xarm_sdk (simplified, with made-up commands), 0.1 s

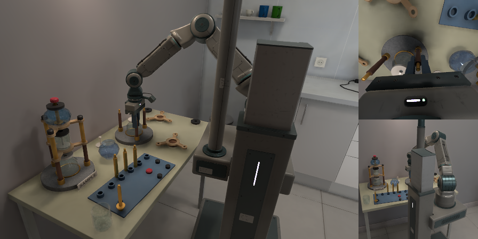R 60 543 101, 0 1 -100, -100 0 0, 14. Base. Camera -848 70 622, 86 25 -44, 30 -95 4
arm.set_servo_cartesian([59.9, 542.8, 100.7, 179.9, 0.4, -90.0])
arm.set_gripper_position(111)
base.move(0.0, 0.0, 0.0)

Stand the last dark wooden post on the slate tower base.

arm.set_servo_cartesian([60.2, 542.1, 100.5, 180.1, -0.1, -90.0])
arm.set_gripper_position(242)
